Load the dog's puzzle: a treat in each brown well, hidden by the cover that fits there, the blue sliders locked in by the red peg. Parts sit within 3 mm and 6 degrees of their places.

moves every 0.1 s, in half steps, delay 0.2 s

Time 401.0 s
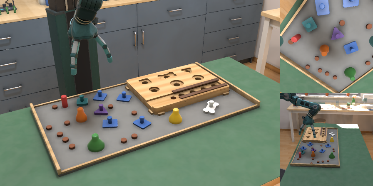C530 R448620514500600500564500423148t500416653i573542653m427542653e448542562

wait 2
R503502497499498498500
R506504494499492496500
R511508490498486494500
R517508488496482495500
R521510486495478493500e508530504
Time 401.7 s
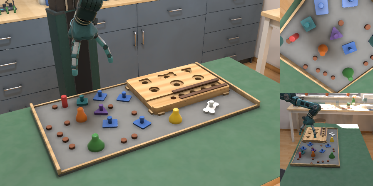C530 R449620513502600500568498426148t500416653i573542653m427542653e449545563

R522512484495474491500e507540508
R522514486494468489500e506552511
R525512487494464489500e507554512
R526512491495460491500
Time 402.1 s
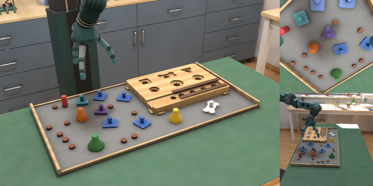C530 R454623510509600497580492440148t500416653i573542653m427542653e450552565

R526514495494458494500
R525510499494456494500
R522510507494454496500
R515506514495452498500
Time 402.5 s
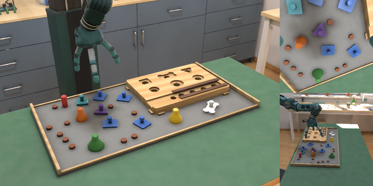C530 R459625509515599497593485467148t500416653i573542653m427542653e452564569

R512506521496452499500
R508502527494452502500
R503500533495452504500
R498498537496456506500
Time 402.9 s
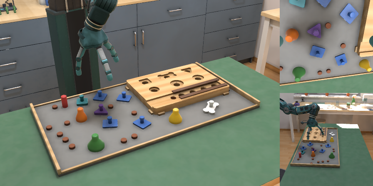C530 R462626513516599499599484505148t500416653i573542653m427542653e453578576

R495498538496458508500
R491496539497462510500
R487494541497464510500
R485494541497468510500
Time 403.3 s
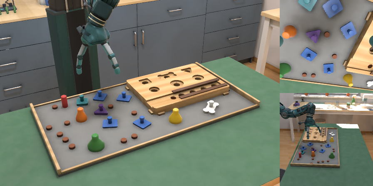C530 R460625521510599500593490534148t500416653i573542653m427542653e453589585

R486494537500472511500
R486494533500478511500
R487494528499482509500
R489494523500486506500
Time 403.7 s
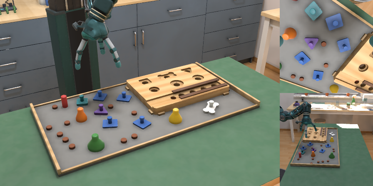C530 R458624528504600500586497550148t500416653i573542653m427542653e452596592

R491496516499488504500
R495498510
hold
hold
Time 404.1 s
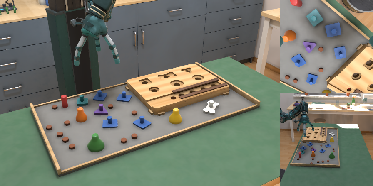C530 R456623532500600500582500557148t500416653i573542653m427542653e451599596

hold
R500520500500502500500t500505500i496498500m504498500
R500544500500506500500t500510500i491495500m509495500
R498574501501512502500t500511500i490494500m510494500
R500594500501516502500t500509500i491495500m509495500
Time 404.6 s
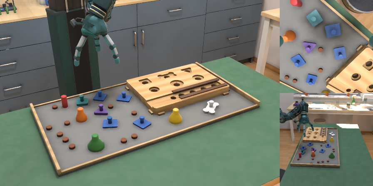C530 R456628532500600500583500556141t500421653i568539653m432539653e451601597

R500602500500516500500t500507500i491495500m509495500
R500598500500516500500t500505500i491495500m509495500
R499576498498512501500t500505500i491495500m509495500
R500552500498508501500t500506500i491495500m509495500
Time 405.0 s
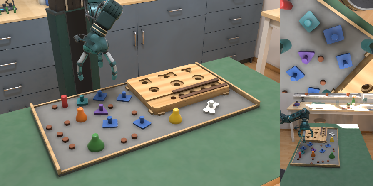C530 R456645532500600501588500547118t500431653i558533653m442533653e450603600

R500524500t500508500i490494500m510494500
R501508502t500508500i490494500m510494500
R500500500t500508500i490494500m510494500
Rt500508500i490494500m510494500
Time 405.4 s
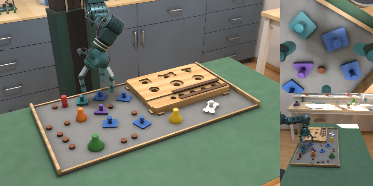C530 R456654532499600500590501543096t500439653i547527653m453527653e450604601

Rt500508500i490494500m510494500
Rt500509500i489494500m511494500
Rt500512500i489494500m511494500
Rt500512500i489493500m511493500 B503500496
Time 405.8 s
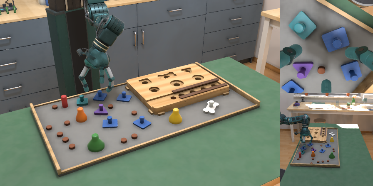C530 R455654532499600500590501543071t500450653i535520653m465520653e450604601

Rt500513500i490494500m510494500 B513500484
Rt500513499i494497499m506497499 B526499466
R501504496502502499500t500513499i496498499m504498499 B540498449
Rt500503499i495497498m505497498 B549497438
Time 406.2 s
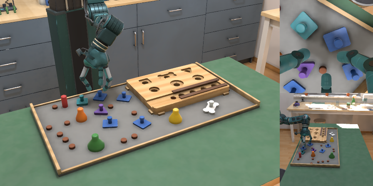C530 R454654529500600499591501540041t500465653i522513653m478513653e450604596

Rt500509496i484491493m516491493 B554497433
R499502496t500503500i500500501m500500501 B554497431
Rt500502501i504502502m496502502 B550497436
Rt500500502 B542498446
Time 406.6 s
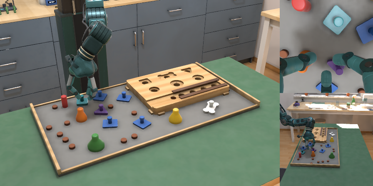C530 R441655508500600501597500523018t500476650i512507649m488507649e449604574

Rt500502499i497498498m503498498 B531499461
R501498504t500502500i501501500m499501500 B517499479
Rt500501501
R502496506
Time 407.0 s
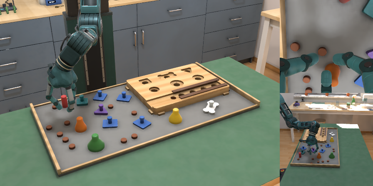C530 R428655493500600501600500509023t500478651i516509651m484509651e446604560

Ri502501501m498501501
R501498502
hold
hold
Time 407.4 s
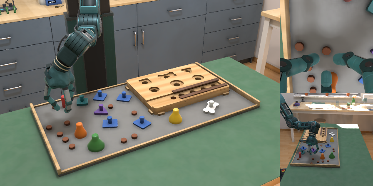C530 R428654494500600500600500508027t500478653i519511652m481511652e447603561

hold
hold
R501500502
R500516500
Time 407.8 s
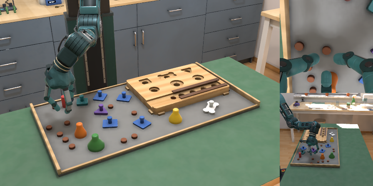C530 R428654494500600501600500508028t500478653i519511652m481511652e447604561

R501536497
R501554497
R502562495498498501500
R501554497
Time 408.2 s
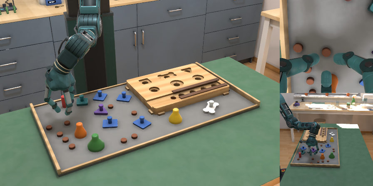C530 R428659494500600501600500508028t500478653i519511652m481511652e447604561

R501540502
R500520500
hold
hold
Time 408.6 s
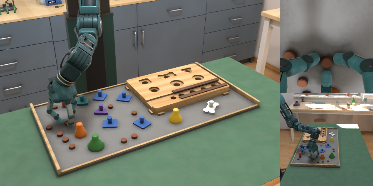C530 R429669493500600500600500509028t500478653i519511652m481511652e447603560

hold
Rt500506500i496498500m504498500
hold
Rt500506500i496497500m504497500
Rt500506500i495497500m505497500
